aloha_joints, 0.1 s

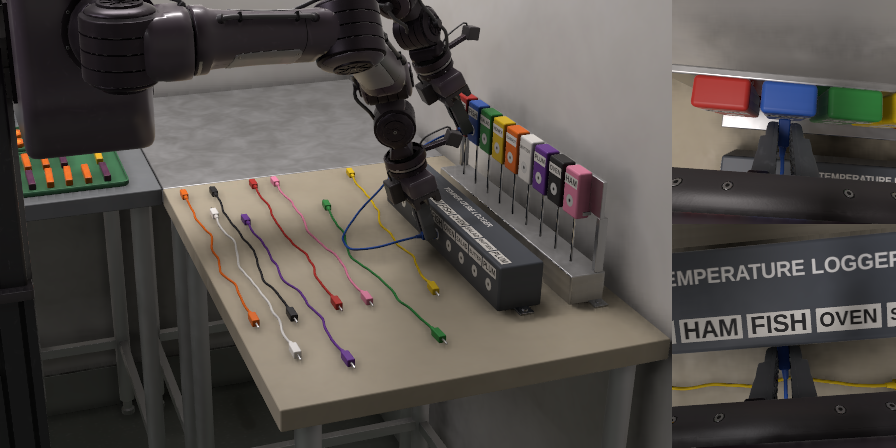R joints 89 0 -122 64 -54 -4 -21, 600 4 42, 31 -1 -95, -1 -100 0, 11. L joints 100 17 -122 59 -50 3 -42, 732 152 166, 46 -1 -89, -1 -100 0, 11. Torso joints 801. Base. Camera -126 -1575 812, 31 86 -40, 94 -33 0
[1.748, 0.293, -2.122, 1.035, -0.865, 0.047, -0.737, 0.10, 1.562, 0.000, -2.131, 1.119, -0.939, -0.070, -0.370, 0.10, 0.801, 0.000, 0.000, 0.000]

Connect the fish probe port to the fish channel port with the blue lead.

[1.748, 0.294, -2.122, 1.037, -0.865, 0.047, -0.737, 0.21, 1.562, 0.000, -2.131, 1.118, -0.940, -0.070, -0.370, 0.21, 0.801, 0.000, 0.000, 0.000]
